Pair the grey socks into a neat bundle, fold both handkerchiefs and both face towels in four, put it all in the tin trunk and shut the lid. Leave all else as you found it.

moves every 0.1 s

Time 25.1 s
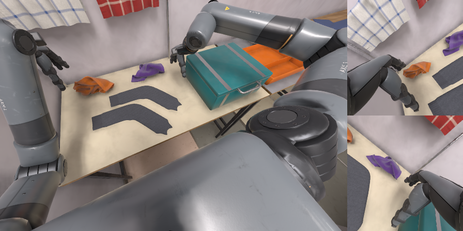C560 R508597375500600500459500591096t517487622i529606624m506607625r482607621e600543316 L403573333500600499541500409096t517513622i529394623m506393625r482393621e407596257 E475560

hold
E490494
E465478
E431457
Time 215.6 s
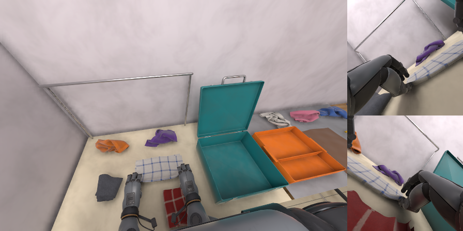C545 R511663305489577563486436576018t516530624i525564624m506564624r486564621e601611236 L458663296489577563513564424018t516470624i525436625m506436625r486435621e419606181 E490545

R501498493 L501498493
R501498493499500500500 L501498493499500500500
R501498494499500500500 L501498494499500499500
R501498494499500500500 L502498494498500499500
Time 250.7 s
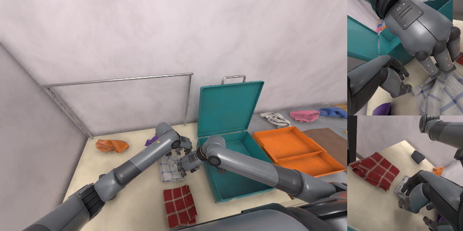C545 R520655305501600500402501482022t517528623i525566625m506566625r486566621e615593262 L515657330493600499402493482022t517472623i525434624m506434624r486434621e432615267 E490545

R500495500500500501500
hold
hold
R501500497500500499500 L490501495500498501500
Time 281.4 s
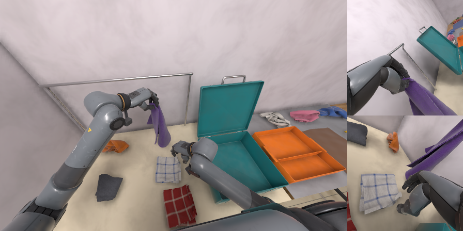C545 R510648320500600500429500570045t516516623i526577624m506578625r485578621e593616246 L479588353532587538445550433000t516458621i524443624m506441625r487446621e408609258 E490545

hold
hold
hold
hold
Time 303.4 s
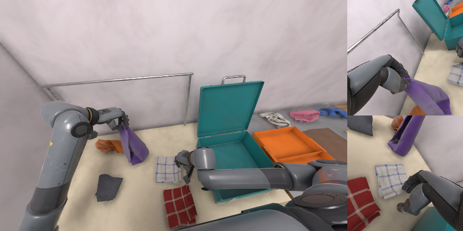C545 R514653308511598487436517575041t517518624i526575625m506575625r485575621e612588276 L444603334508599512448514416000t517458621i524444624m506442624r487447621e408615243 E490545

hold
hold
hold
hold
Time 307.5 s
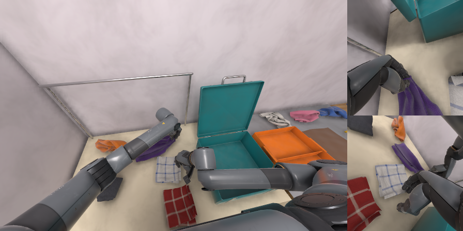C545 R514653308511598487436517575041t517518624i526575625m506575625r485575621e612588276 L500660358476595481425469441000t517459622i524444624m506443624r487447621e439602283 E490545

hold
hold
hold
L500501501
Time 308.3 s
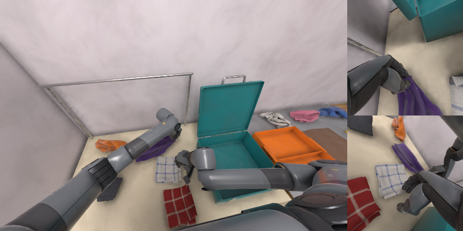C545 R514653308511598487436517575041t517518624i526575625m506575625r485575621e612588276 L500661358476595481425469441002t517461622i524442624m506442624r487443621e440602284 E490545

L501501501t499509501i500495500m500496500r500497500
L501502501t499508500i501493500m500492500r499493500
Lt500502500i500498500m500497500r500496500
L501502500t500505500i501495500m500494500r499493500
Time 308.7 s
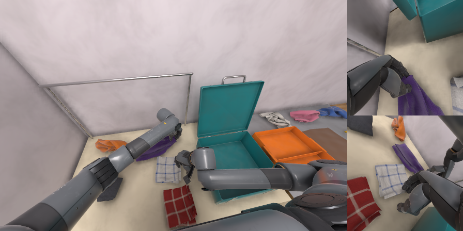C545 R514653308511598487436517575041t517518624i526575625m506575625r485575621e612588276 L501662359476595481425469441022t517473623i525434625m506434624r486434621e441602284 E490545

L501500501
L500490501501498498500
L499479502503496497500e486498500
L498475501503495497500e481495502
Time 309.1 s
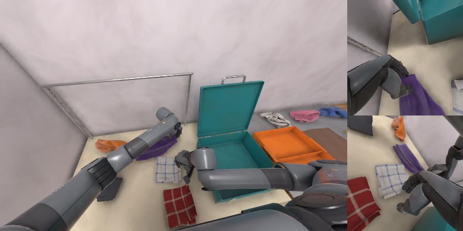C545 R514653308511598487436517575041t517518624i526575625m506575625r485575621e612588276 L501658359478596482426472438029t517476623i526430625m506430624r485430621e438602284 E490545

L496476500503495496500e481497500
L482483493503491497500e478510485
L467489485503486497500e471519472
L460493481504484497500
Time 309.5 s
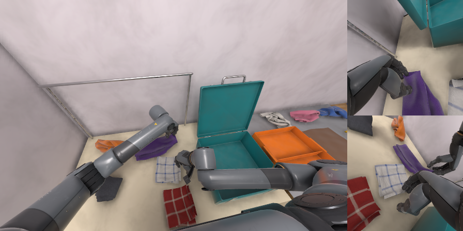C545 R514653308511598487436517575041t517518624i526575625m506575625r485575621e612588276 L497651357484597484432478430029t517476623i526430625m506430624r485430621e428605278 E490545

L458493480504483498500
L459493481503483498500
L459493482503484498500
L460494482503484498500
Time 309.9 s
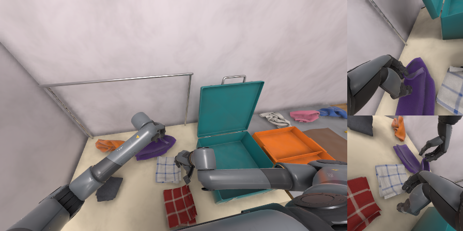C545 R514653308511598487436517575041t517518624i526575625m506575625r485575621e612588276 L477647348493599488454486413029t517476623i526430625m506430624r485430621e415611263 E490545

L461494481503484498500t500502500i500498500m500499500r500499500
L466498482503485498500
L472502483503487499500t500503500i500498500m500498500r500497500
L476505485503488500500
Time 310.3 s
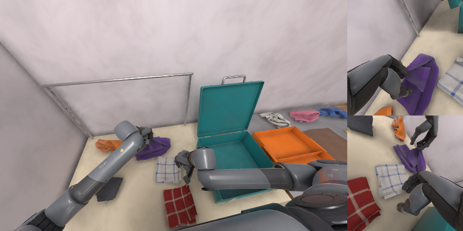C545 R514653308511598487436517575041t517518624i526575625m506575625r485575621e612588277 L463646341498600492474492404033t517478623i526429625m506429624r485429621e408614248 E490545

L477505485503487500500t500502500i500498500m500497500r500497500
L476505485503487500500m500498500
L476505485503487500500t500503500i500497500m500498500r500498500
L476504485504488500500t500502500
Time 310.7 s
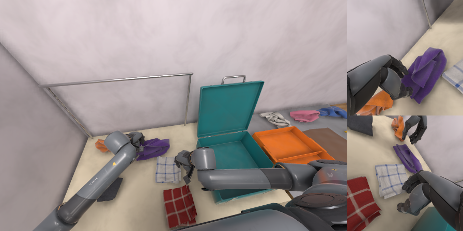C545 R514653308511598487436517575041t517518624i526575625m506575625r485575621e612588276 L453648335500600497493497400037t517480623i526426625m506426624r485426621e406615235 E490545

L478504485503489500500m500499500
L486503491502493500500
L496501497501497500500
hold
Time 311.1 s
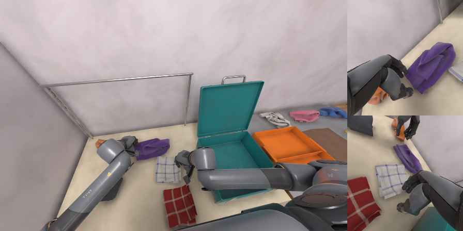C545 R514653308511598487436517575041t517518624i526575625m506575625r485575621e612588277 L446649331500600501504501400040t517481623i526425625m506425624r485425621e406616227 E490545

hold
hold
L500500500
R496499501500496500500 L496498502500499500500
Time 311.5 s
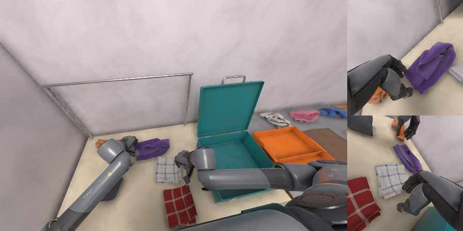C545 R514653308512598487436518574041t517518624i526575625m506575625r485575621e612588276 L446649331500600500504500400040t517481623i526425625m506425625r485425621e406616227 E490545

R489497505500488500500 L489493506500497500500
R484495508500483501500 L484490509500495500500
R483494508500481501500 L483489510500495500500
R483494507500481501500e491491522 L483490510499495500500
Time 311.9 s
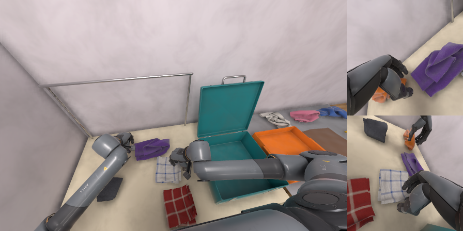C545 R508651311514599490419517556041t517518624i526575625m506575625r485575621e609587283 L440645334500600500511500401040t517481623i526425625m506425625r485425621e405615229 E490545

R483494507500481501500 L483489509500495500500
R484494508500481501500 L483488509500494500500
R483494508501480501500 L483489509500494500500
R483494508501481501500 L483489510500495500500
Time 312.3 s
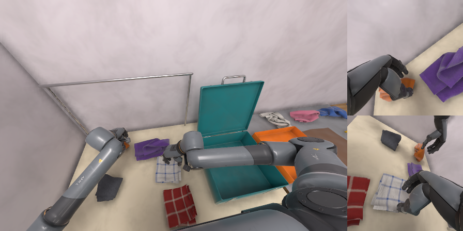C545 R500649314515599495406515530041t517518624i526575625m506575625r485575621e604583292 L433640339501600500519500402040t517481623i526425625m506425625r485425621e404614233 E490545

R483494507500481501500 L483490510500495500500
R484495507500481500500 L483489509500495500500
R484495507500481501500 L484489509500494501500
R483494507500481501500 L484489509500494501500
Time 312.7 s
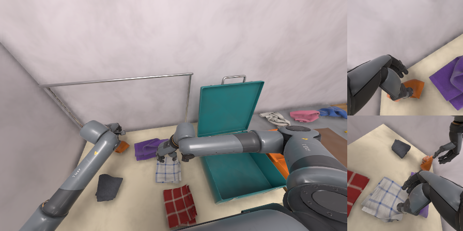C545 R493647318514599499401514503041t517518624i526575625m506575625r485575621e598580301 L425636343500600500527500404040t517481623i526425625m506425625r485425621e403613237 E490545

R484494507500481501500 L483489510500495500500
R484497507500481500500 L487491508500496500500
R483500507500481500500 L494496503
R482503507500481500500
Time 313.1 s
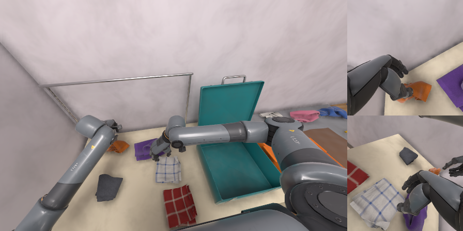C545 R487646320514599503404514478041t517518624i526575625m506575625r485575621e589578308 L421633345500600499531499405040t517481623i526425625m506425625r485425621e403612240 E490545

R482504507500481501500
R482504506500481500500
R482503507500481500500
R482504507500481500500
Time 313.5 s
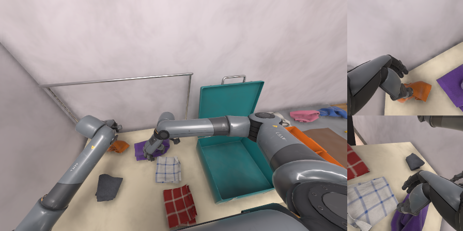C545 R478648324512599507415514448041t517518624i526575625m506575625r485575621e577578314 L421633345500600500531500405040t517481623i526425625m506425625r485425621e403612240 E490545

R482504507500481500500
R482503506501481500500
R482503506501482501500
R482504507500482501500
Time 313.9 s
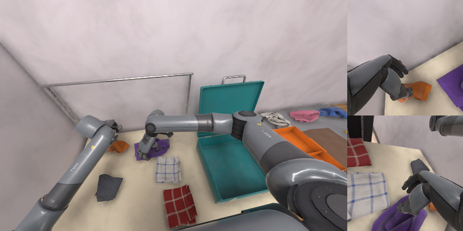C545 R470650327509599510433514427041t517518624i526575625m506575625r485575621e564579317 L421633345500600500531500405040t517481623i526425625m506425625r485425621e403612240 E490545

R482504507500481500500
R482504507500481500500
R482504507500481500500 L499500500
R487503505501485500500
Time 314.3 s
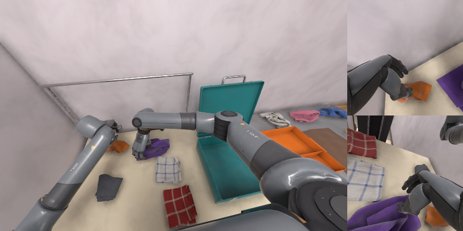C545 R463651330506599512453513413041t517518624i526575625m506575625r485575621e549579317 L421633345500600500531500405040t517481623i526425625m506425625r485425621e403612240 E490545

R494501502501493500500
hold
hold
hold
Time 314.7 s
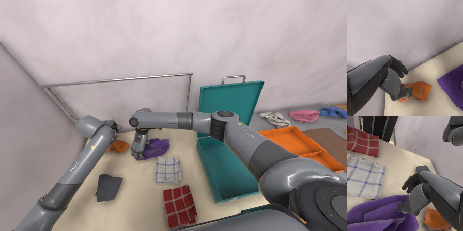C545 R462652330506599513459514410041t517518624i526575625m506575625r485575621e545579317 L421633345500600500531500405040t517481623i526425625m506425625r485425621e402612240 E490545

hold
R499506501500499500500
R500512502500498500500
R500514502500497500500
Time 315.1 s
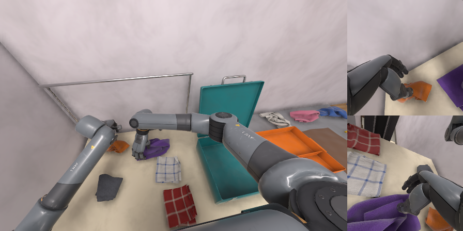C545 R462654331506599513460514409041t517518624i526575625m506575625r485575621e544580316 L421633345500600500531500405040t517481623i526425625m506425625r485425621e403612240 E490545

R500513502500497500500e492502498
R500513502500497500500e491501498
R499513503500497500500
R499514502500497500500
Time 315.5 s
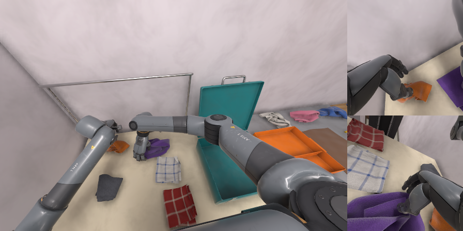C545 R462661332505599513465514407041t517518624i526575625m506575625r485575621e540582315 L421633345500600500531500405040t517481623i526425625m506425625r485425621e403612240 E490545

R500513502500497500500
R500508501
hold
hold
hold
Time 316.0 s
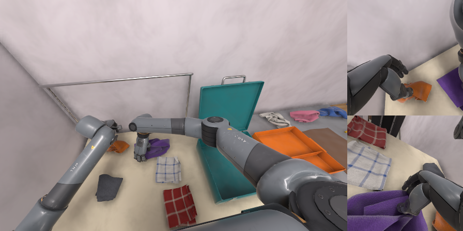C545 R461664332505599513467514407041t517518624i526575625m506575625r485575621e538583314 L421633345500600500531500405040t517481623i526425625m506425625r485425621e403612240 E490545

R501499501496498501500t500501500i500499500m500499500r500499500
R501498502492495502500t500502500r500498500
R501498502490494503500i500498500m500498500
R500498502489493503500t500502500i500497500m500497500r500498500
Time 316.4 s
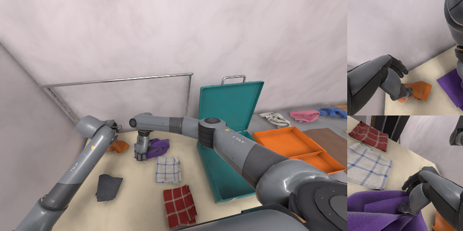C545 R462663333502600503472504404038t517520624i526574625m506574625r485573621e534583312 L421633345500600500531500405040t517481623i526425625m506425625r485425621e403612240 E490545

R501498502489493503500t500505499m500498499r500495500
R501498501490494503500t500510498i500495499m500497499r501494500
R501498502494493502500t500501500i500499500m500499500r500497500
R500498504498491501500t500504499i500496499m500498500r500497500e461495480
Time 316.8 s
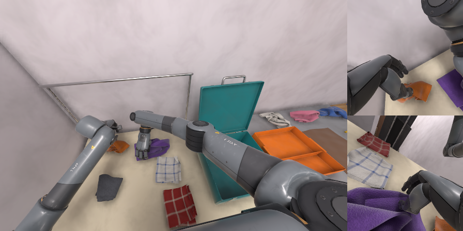C545 R462662333498599489482489402028t517526623i526570624m506571624r486568621e522582308 L421633345500600500531500405040t517481623i526425625m506425625r485425621e403612240 E490545

R502500501499493500500t500498501i500499501e467498480
R504502496t500502500i500496500m500496500
R503501499500499499500t500500501i500499500m500499500r500498500
R502500501t501509499i500495499m500497500r500497500
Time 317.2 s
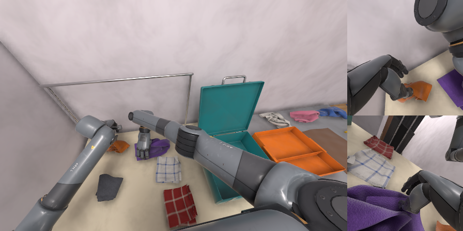C545 R463662333498599488488488401025t517526623i525567625m506568624r486566621e515582304 L421633345500600500531500405040t517481623i526425625m506425625r485425621e403612240 E490545

Rt500499500i500499500m500501500r500500499
Rt500505499i500496500m500498500r500497500
Rt499497500i500501500r500502500
Ri500501500
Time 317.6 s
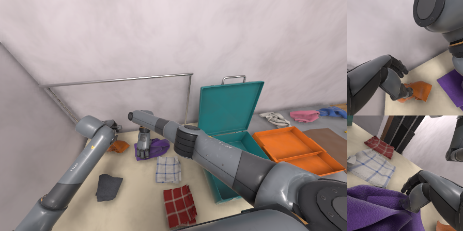C545 R463662333499599488489488401019t517530623i525564624m506567624r486564621e514582303 L421633345500600500531500405040t517481623i526425625m506425625r485425621e403612240 E490545

Rt500497501
hold
hold
R498499503504500499500
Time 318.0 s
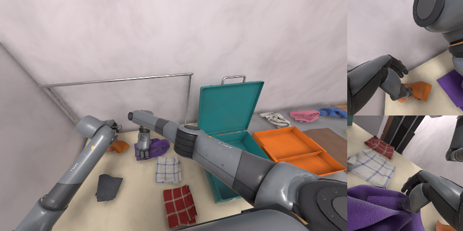C545 R463662333499599488489488401022t517527624i525566624m506566624r486566621e514582303 L421633345500600500531500405040t517481623i526425625m506425625r485425621e402612240 E490545

R499500501508500499500e538515516
R502502497509500499500
R503504495510500499500
R500502497513500499500e525505508
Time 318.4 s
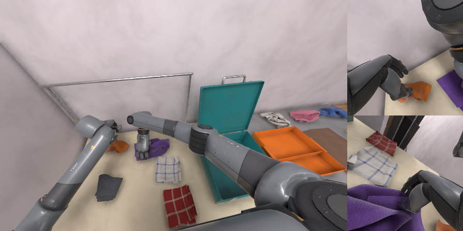C545 R463663333500600501489501401022t517527624i525566624m506566624r486566621e528587308 L421633345500600500531500405040t517481623i526425625m506425625r485425621e402612240 E490545

R499502497514500498500
R499503498513500498500t500502500i500499500m500499500r500498500
R499502499509500499500t500504499r500495500
R500500501504500500500t501509498i500497499
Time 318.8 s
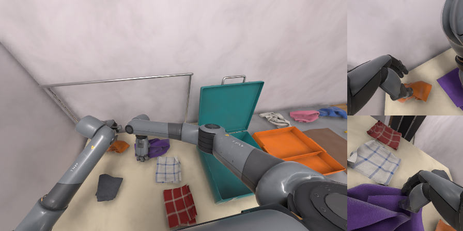C545 R463664333503598519489520403020t517529624i525565624m506566624r486564621e535589310 L421633345500600500531500405040t517481623i526425625m506425625r485425621e403612240 E490545

R501499502t501514496i499493498m500497499r500496500
R500499502501500500500t501516495i499492498m500496499
Ri499494498m500496499
R500500501501500500500t501507498i500496499m500497499r500499500
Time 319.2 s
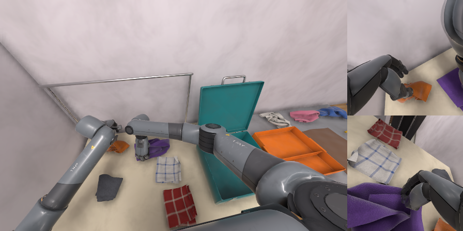C545 R463664334503598521489521403000t518545619i524557622m506562623r486560621e536588310 L421633345500600500531500405040t517481623i526425625m506425625r485425621e403612240 E490545

Ri500497499m500497499r500498500
R501500501i500497500m500498500
Rt500501500r500498500
Rt500500501i500498500r500498500
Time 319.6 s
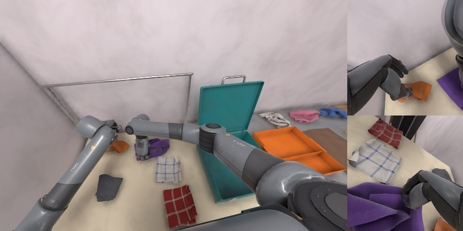C545 R463664334503598522489522403000t518545619i524557623m506560623r486559621e536588310 L421633345500600500531500405040t517481623i526425625m506425625r485425621e403612240 E490545

R500499500500500501500t500499501
R500498499501500505500t500497501i500501500m500501500r500501500
R501497498501500510500t500492502i500503501m500502501r500503500
R502495498501499513500t499483503i501511502m500508502r499508500
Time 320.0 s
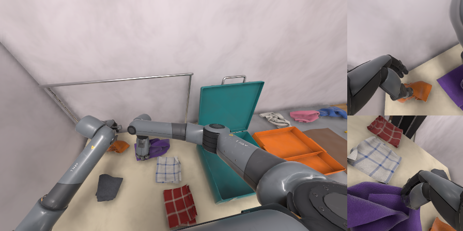C545 R463663334498597523488522403000t518543621i524557623m506560623r486558621e541590311 L421633345500600500531500405040t517481623i526425625m506425625r485425621e403612240 E490545

R502495499501499514500t499489502i500506501m500503501r500505500
R501498500500500509500t499488502i501508501m500506501r499508500
R500501502497500504500t500496501i500501500m500501500r500503500
R499502503496500501500t500493500i501506500m500506500r499507500
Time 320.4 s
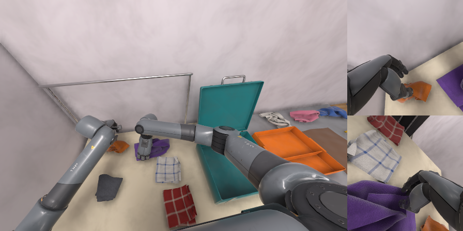C545 R462662334482596522485519403023t517527624i525567625m506567625r486567621e548592310 L421633345500600500531500405040t517481623i526425625m506425625r485425621e402612240 E490545

R500502503496500500500t500495500m500505500
R500503502496500501500i500505500m500505500
R500504501496500501500i500502500r500502500
R501505500496500500500t500499500
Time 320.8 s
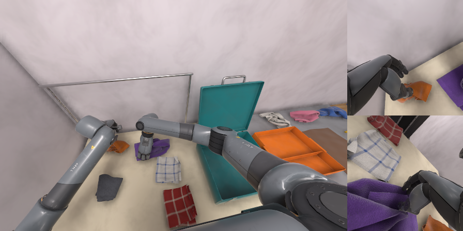C545 R462663335481597517485514402033t516522624i526572625m506572625r485572621e546592310 L421633345500600500531500405040t517481623i526425625m506425625r485425621e403612240 E490545

R500505501497500500500t500501500i500498500m500498500r500498500
R500504501t500502500i500499500m500499500 L500500500
R500501502t501506499i500498500r500494500
R501500502t501512498i500495499m500497499
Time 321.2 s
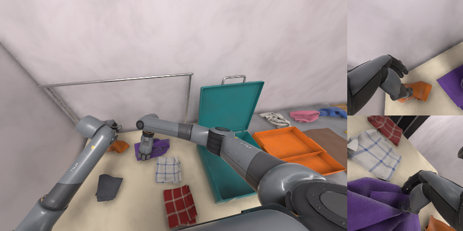C545 R463665335481597513485510402030t517524624i526571625m506571625r485569621e544592310 L421633345500600500531500405040t517481623i526425625m506425625r485425621e403612240 E490545

R501499502t501516496i499492498m500495499
R500500502t501516496i499491498m500495499r500498500
R500500503i499493499m500496499r500497500
Rt501505499r500497500
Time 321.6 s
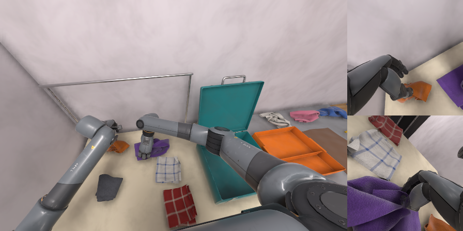C545 R463665336481597513485510402008t518540620i525562623m506566624r486565621e543592310 L421633345500600500531500405040t517481623i526425625m506425625r485425621e403612240 E490545

Rt500499501i500499500m500498500r500497500
Rt500497502i500501501r500497500
Rt499495502r500497500
Rt499495502i500502501
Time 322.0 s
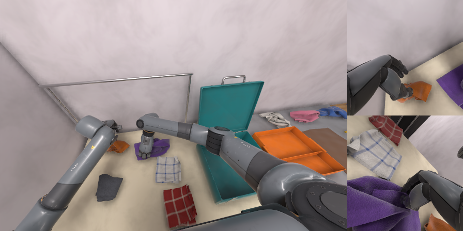C545 R463665336481597513485510402007t518539621i525561624m506564623r486561621e543592310 L421633345500600500531500405040t517481623i526425625m506425625r485425621e403612240 E490545

Rr500498500
Rt500497501m500500501r500498500
Rt500497501
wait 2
Rm500499500
hold
R500499500t500498500
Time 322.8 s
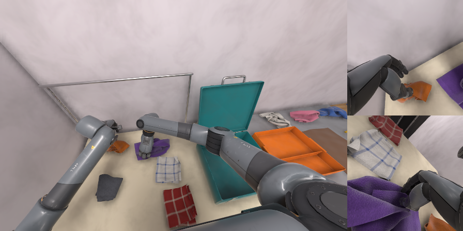C545 R463665336481597513485510402012t517534623i525562624m506563624r486559621e543592310 L421633345500600500531500405040t517481623i526425625m506425625r485425621e403612240 E490545

Rt500499500m500499500
R500498501t500501500i500497500m500496500
R500498501t500503500m500495500
R500498501i500497500m500495500r500495500
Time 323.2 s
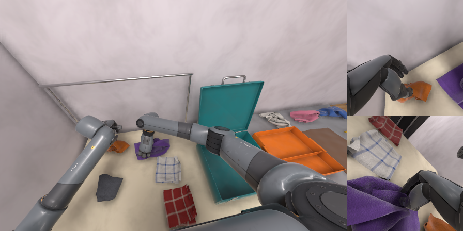C545 R463664336481597513485510402008t517535623i525560624m506559625r486558621e543592310 L421633345500600500531500405040t517481623i526425625m506425625r485425621e403612240 E490545

R500498501t500503500i500497500m500495500
Rt500503500i500497500m500495500r501494500
R500499500t500503500i500496500m500495500r501494500
R501494499501502498500t500504500i500496500m500495500r501494500
